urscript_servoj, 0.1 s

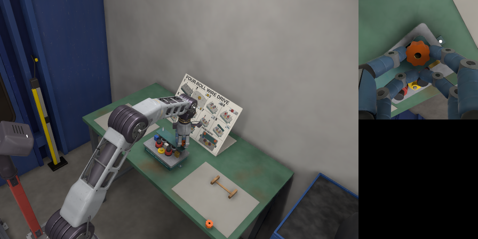R joints -6 39 75 1 66 134, 946 71 117, 0 1 -100, -61 -79 -1, 27, tips 18 -22 147, 18 21 147, -18 8 142, -18 -7 142. Torso joints 378. Base. Camera 132 -569 1156, 59 48 -65, 69 -72 9
servoj([-0.1048, 0.6724, 1.3093, 0.0091, 1.1596, 2.3336])
rq_move(201)
set_thumb([0.018, -0.022, 0.147])
set_index([0.018, 0.021, 0.147])
set_middle([-0.018, 0.008, 0.142])
set_ring([-0.018, -0.007, 0.142])
set_torso([0.378])
set_base([0.000, 0.000, 0.0000])

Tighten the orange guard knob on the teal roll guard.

servoj([-0.1126, 0.6883, 1.2807, 0.0079, 1.1683, 2.8564])
rq_move(231)
set_thumb([0.018, -0.008, 0.143])
set_index([0.018, 0.003, 0.141])
set_middle([-0.018, 0.005, 0.142])
set_ring([-0.018, -0.004, 0.141])
